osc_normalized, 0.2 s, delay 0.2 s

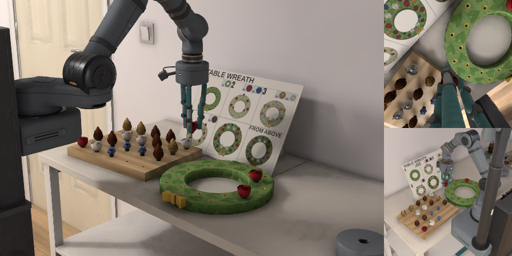R 512 -129 147, 0 1 -100, 0 -100 -1, 34. Camera -645 -1271 649, 68 67 -30, 70 -71 1

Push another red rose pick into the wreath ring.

[0.011, -0.113, -0.126, 0.000, 0.000, 0.000, 0.54]
